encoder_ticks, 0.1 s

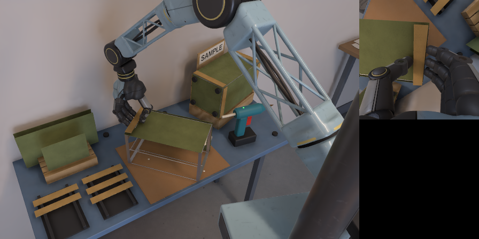R joints -26 51 11 81 -15 56 -20, 708 395 182, -6 -11 -99, 47 87 -12, 25, tips 0 -26 176, 30 23 178, 0 23 178, -30 23 178. Torso joints 571. Base. Camera -243 426 986, 74 -16 -65, -19 -98 3
1756,2631,2176,2965,1882,2683,1825,25,0,-26,176,30,23,178,0,23,178,-30,23,178,571,0,0,2048

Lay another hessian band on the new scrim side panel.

1756,2631,2176,2965,1882,2683,1825,37,0,-32,176,30,29,178,0,29,178,-30,29,178,571,0,0,2048
